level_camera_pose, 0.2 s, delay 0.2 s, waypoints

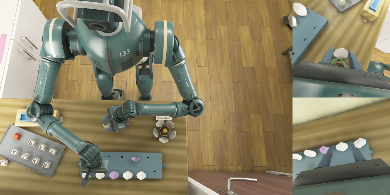R -216 1005 -97, -1 91 -42, -100 -1 2, 58. L -193 1004 129, -61 76 -21, -30 2 95, 45. Base. Camera 1087, 0 97 26, 100 0 0
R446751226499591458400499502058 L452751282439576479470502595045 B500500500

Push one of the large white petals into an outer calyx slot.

L452752282439577479469502595037
